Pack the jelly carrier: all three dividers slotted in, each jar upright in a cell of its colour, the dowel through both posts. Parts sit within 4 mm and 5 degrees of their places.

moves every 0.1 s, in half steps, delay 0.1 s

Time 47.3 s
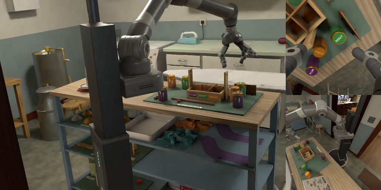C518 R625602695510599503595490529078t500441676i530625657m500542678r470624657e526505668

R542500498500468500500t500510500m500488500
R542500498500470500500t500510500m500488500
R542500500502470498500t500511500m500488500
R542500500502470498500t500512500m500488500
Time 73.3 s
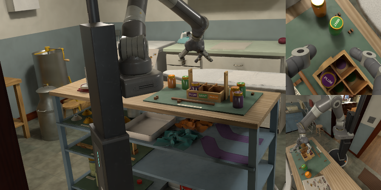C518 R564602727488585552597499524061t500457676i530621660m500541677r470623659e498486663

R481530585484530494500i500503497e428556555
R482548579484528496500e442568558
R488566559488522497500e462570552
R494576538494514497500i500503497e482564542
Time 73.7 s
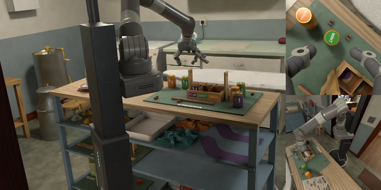C518 R560612745501591542600498501061t500457676i530620661m500541677r470622659e482501677

R498564516498508500500
R500544504i500503497
R500522498i500503497
R500508498500500498500i500503497
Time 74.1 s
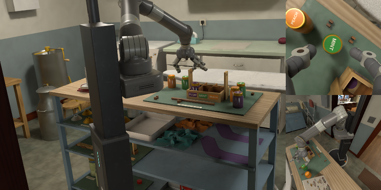C518 R559622747503591541600498498061t500457676i530618663m500541677r470622659e482508681

Ri500503497
Ri500503497
hold
Ri500505496
hold
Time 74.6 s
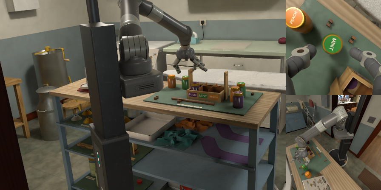C518 R559622747504591540600497498061t500457676i530616665m500541677r470622659e482508681

R502500498
Ri500505496
Ri500505496
hold
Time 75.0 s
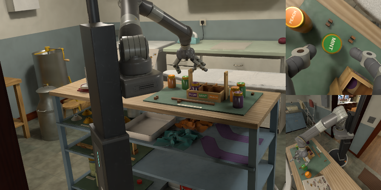C518 R560623747504591540600497498061t500457676i530621660m500541677r470622659e482508681

hold
R500514504i500502498
R499530508
R499540512
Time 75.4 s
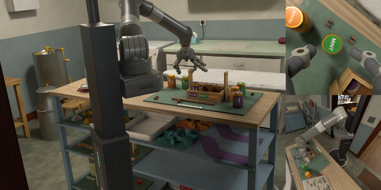C518 R560625748504591540600497498061t500457676i530623659m500541677r470622659e482509681

R501538512
R501534508
R499526506
R500514502
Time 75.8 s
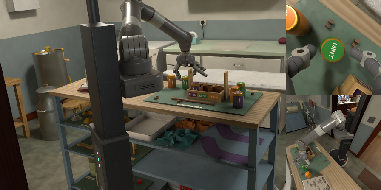C518 R560633750503591540600497498061t500457676i530623659m500541677r470622659e484514684

hold
hold
Rt500504500i500502498m500497500r500502498
Rt500512500m500489500
Rt500506499i500501499m500491499r500501499
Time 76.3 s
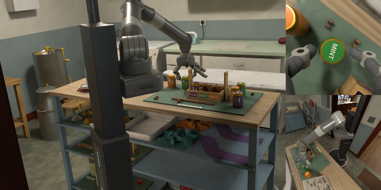C518 R560634750504591540600497498059t500458676i530623659m500540677r470622659e484515685

Rt500502500i500502498m500499500r500503497
Rt500504501m500496501
Rt500504501i500503497m500497501
hold
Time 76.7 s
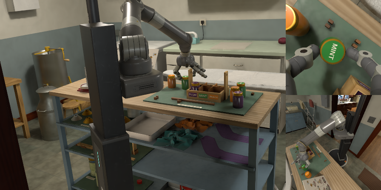C518 R560634750504591540600497498048t500463676i530622660m500534677r470621660e484515685

Rt500506498i500502498m500491497r500503498
Rt500514496i500499501m500480494r500499501
Rt500518494i500495504m500473490r500494505
R500498500i500492506m500475491r500492506
